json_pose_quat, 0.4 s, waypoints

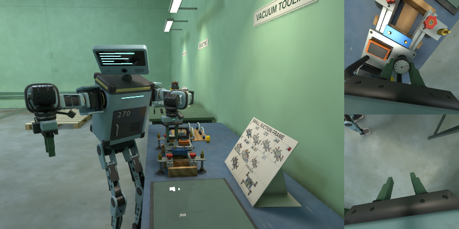R 522 -608 233, 0 0 -100, 100 -8 0, 46. L 525 1 153, 0 -1 -100, -39 -92 2, 39. Base. Camera 1396 -797 529, -72 66 -20, 68 73 -1
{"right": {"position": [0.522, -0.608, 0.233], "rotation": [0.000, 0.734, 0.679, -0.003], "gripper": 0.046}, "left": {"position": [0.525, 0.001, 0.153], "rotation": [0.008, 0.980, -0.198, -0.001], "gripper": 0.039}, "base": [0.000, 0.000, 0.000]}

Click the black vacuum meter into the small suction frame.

{"left": {"position": [0.522, 0.000, 0.150], "rotation": [0.001, 0.980, -0.198, 0.006], "gripper": 0.029}}
